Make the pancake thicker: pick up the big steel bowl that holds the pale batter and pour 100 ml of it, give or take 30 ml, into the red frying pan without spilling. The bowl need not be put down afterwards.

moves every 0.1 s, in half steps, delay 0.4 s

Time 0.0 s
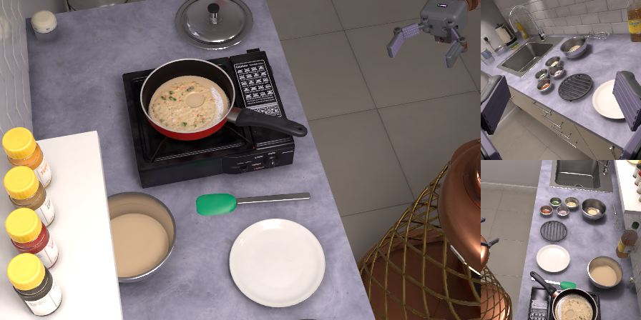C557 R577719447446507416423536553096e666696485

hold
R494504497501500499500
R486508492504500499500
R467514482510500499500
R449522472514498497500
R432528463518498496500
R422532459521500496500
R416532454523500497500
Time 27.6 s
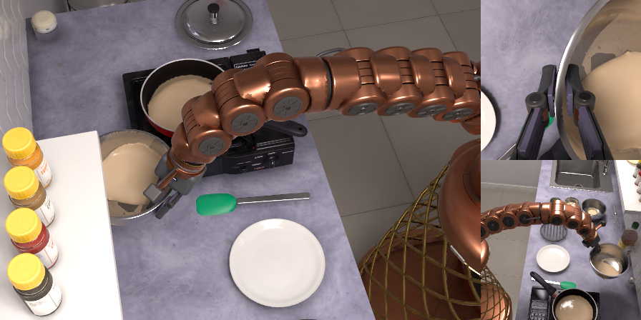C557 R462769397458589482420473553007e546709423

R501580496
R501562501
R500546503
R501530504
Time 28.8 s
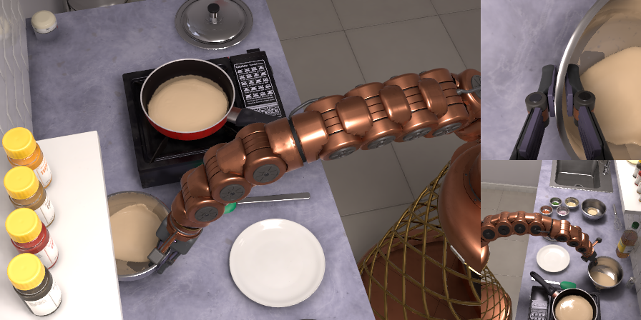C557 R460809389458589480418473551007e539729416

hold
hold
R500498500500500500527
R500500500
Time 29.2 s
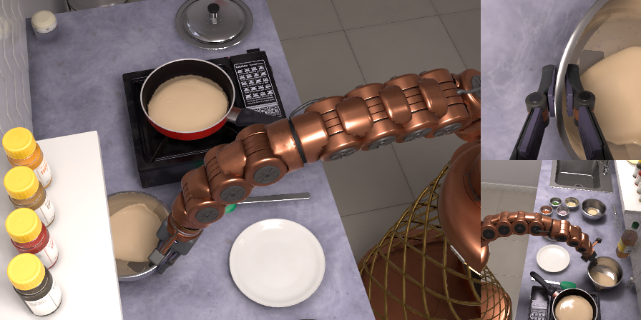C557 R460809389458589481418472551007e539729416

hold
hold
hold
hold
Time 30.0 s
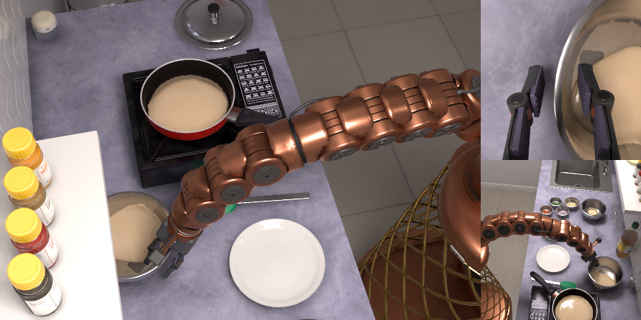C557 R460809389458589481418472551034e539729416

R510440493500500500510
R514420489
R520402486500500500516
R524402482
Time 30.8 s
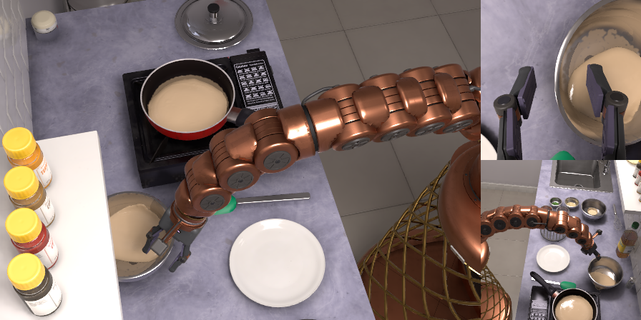C557 R463792387458589480418473551053e544718415

R501490499
hold
hold
hold
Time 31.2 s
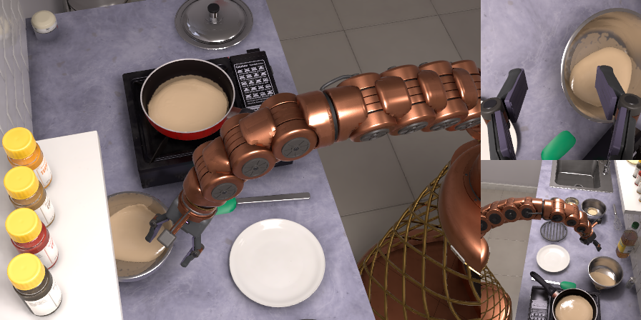C557 R468778384458589481418473551067e550710413

hold
hold
hold
hold
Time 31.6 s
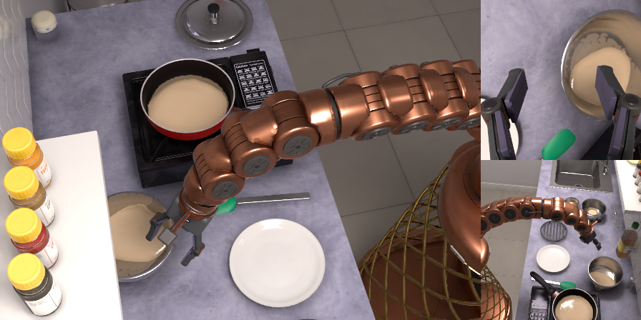C557 R468777384459589481418473551067e550709413

hold
hold
hold
hold
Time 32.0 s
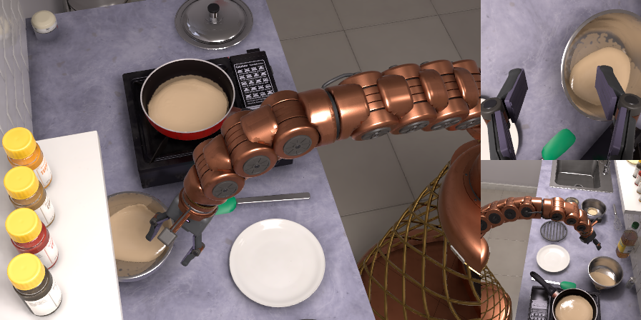C557 R468777384459589481418473551067e550709413

hold
hold
hold
hold
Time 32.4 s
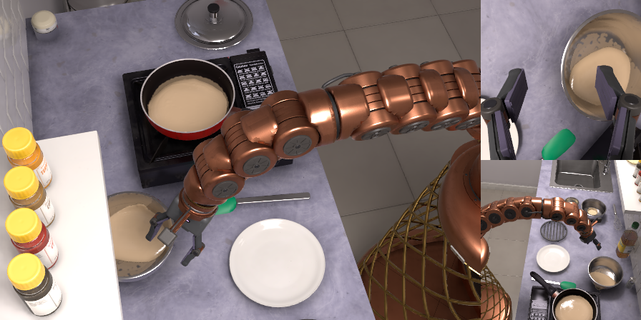C557 R468777384459589481418473551067e550709413

hold
hold
hold
hold
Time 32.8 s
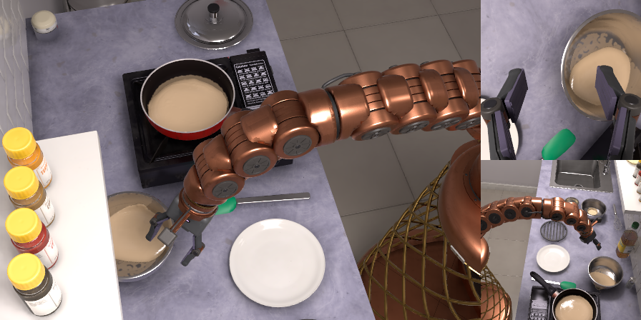C557 R468777384459589481418473551067e550709413

done
